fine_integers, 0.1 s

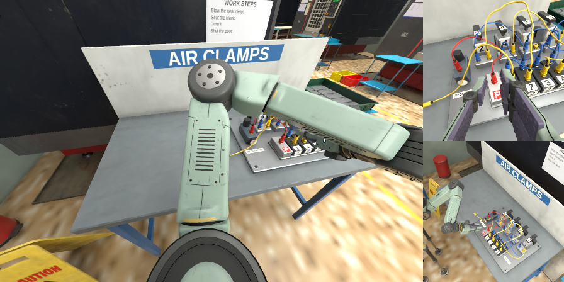R 570 -344 185, 85 0 -53, -8 -99 -11, 23. Base. Head -4 44. Camera 238 -5 491, 72 -5 -69, -7 -100 0
56991,-34371,18507,-26895,1864,-14894,2274,0,0,0,-689,7664

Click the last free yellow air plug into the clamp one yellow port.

57741,-32218,18607,-26145,3086,-13243,2274,-3,6,3,-692,7657
